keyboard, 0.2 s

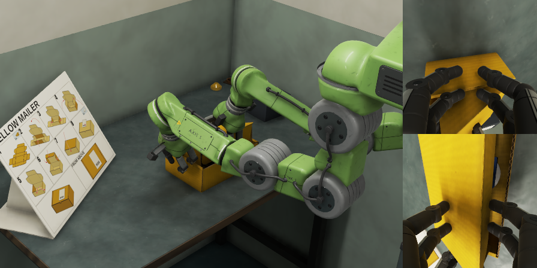R 77 962 1612, -29 91 30, 64 41 -65, 52, tips 18 -35 147, 18 34 147, -18 33 147, -18 -35 147. L -26 988 1551, 14 87 47, -67 -26 69, 20, tips 19 18 147, 18 -18 147, -18 -14 146, -18 18 147. Base. Camera 1876, 2 50 86, 100 -3 0

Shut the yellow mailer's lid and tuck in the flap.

R> d5 f7 s6 k7 l7 x15 thumb 0 2 -1 index 0 -3 -1 middle 0 -3 0 ring 0 4 -2 L> middle 0 -3 0
